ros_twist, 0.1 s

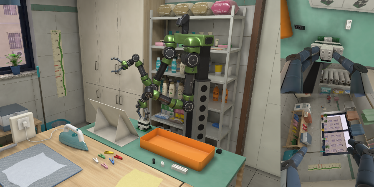R 608 -354 465, 97 -25 0, 0 0 100, 106, tips 0 -63 146, 12 61 147, -12 61 147. L 441 150 108, -2 6 -100, 56 -83 -6, 34, tips 0 23 143, 12 -29 147, -12 -29 147. Base. Camera 895 1832 840, -24 -93 -29, -97 25 0

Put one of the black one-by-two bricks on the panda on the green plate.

right_twist: {linear: {x: 0.000, y: 0.000, z: 0.000}, angular: {x: 0.00, y: 0.00, z: 0.00}}
right_gripper: {position: 0.106}
right_thumb: {thumb_x: 0.000, thumb_y: 0.000, thumb_z: 0.000}
right_index: {index_x: 0.000, index_y: 0.000, index_z: 0.000}
right_middle: {middle_x: 0.000, middle_y: 0.000, middle_z: 0.000}
left_twist: {linear: {x: -0.001, y: 0.000, z: 0.075}, angular: {x: 0.00, y: 0.00, z: 0.00}}
left_gripper: {position: 0.039}
left_thumb: {thumb_x: 0.000, thumb_y: 0.016, thumb_z: 0.012}
left_index: {index_x: 0.000, index_y: 0.000, index_z: 0.000}
left_middle: {middle_x: 0.000, middle_y: 0.000, middle_z: 0.000}
cmd_vel: {linear: {x: 0.000, y: 0.000}, angular: {z: 0.00}}
